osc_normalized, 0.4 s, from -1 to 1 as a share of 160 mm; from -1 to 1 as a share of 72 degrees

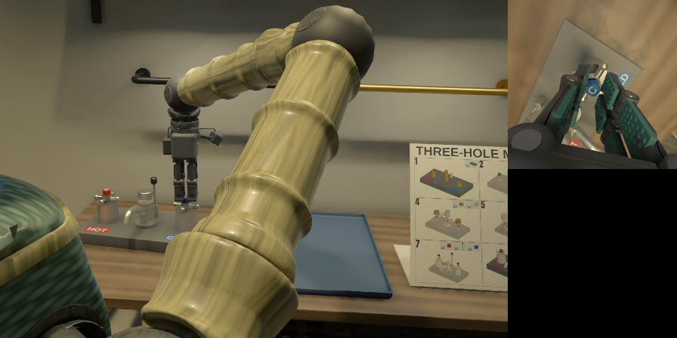R 793 114 124, 0 0 -100, -92 -38 0, 20. Base. Camera -203 -393 536, 90 31 -30, 33 -94 2

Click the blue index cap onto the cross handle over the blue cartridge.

[-0.003, -0.002, 0.044, 0.001, 0.001, 0.000, 0.56, 0.000, 0.000, 0.000]
